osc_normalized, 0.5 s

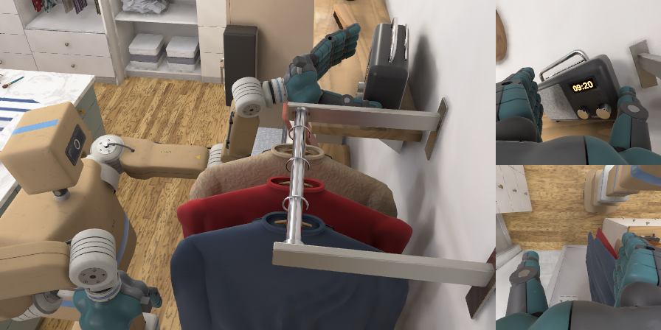R 289 -340 1436, 0 0 -100, 0 100 0, 156, tips 0 -96 181, 43 93 184, 14 93 184, -14 93 184, -43 93 184. L 739 200 1769, 95 25 17, 30 -85 -43, 156, tips 0 98 180, 43 -93 183, 14 -93 183, -14 -93 183, -43 -93 183. Camera 591 -743 2295, -9 74 -66, 99 12 0

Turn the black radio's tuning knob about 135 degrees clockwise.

[0.003, -0.005, -0.001, 0.000, 0.000, -0.001, -1.00, 0.000, 0.000, 0.000, 0.000, 0.000, 0.000, 0.000, 0.000, 0.000, 0.000, 0.000, 0.000, 0.000, 0.000, 0.000, -0.071, 0.051, -0.002, 0.000, 0.000, -0.001, -0.91, 0.000, -0.005, 0.006, 0.000, 0.000, 0.000, 0.000, 0.000, 0.000, 0.000, 0.000, 0.000, 0.000, 0.000, 0.000]
